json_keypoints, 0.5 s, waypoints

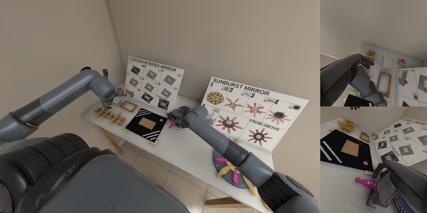R 514 189 2, -6 10 -99, 36 93 8, 19, tips 18 22 107, 26 71 109, 6 44 75, -13 40 67. L 375 510 164, 70 7 -71, 53 -72 45, 96, tips 17 13 122, 29 -106 123, 6 -107 125, -18 -107 121. Base. Camera 117 43 612, 57 36 -74, 54 -84 0
{"right": {"points": [520.7, 176.4, 121.3, 507.0, 170.8, 0.7, 520.9, 206.9, 3.7], "thumb": [17.6, 21.9, 107.5], "index": [26.1, 70.7, 109.2], "middle": [5.6, 43.6, 74.9], "ring": [-13.1, 40.2, 66.6]}, "left": {"points": [290.6, 501.1, 249.1, 405.6, 467.9, 190.6, 344.4, 551.2, 138.0], "thumb": [16.9, 12.7, 122.0], "index": [29.1, -106.0, 123.5], "middle": [5.6, -106.9, 124.6], "ring": [-18.0, -107.0, 121.0]}, "base": [0.0, 0.0, 0.000]}

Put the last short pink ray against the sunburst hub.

{"right": {"points": [520.8, 176.2, 121.3, 508.9, 174.9, 1.0, 519.3, 202.1, 3.2], "thumb": [17.6, 26.9, 107.5], "index": [25.7, 61.0, 109.2], "middle": [5.6, 43.7, 74.9], "ring": [-13.1, 40.2, 66.7]}, "left": {"points": [290.5, 501.0, 249.2, 405.5, 467.8, 190.6, 344.3, 551.1, 138.1], "thumb": [16.8, 12.6, 122.0], "index": [29.1, -105.9, 123.5]}, "base": [0.0, -0.1, 0.000]}
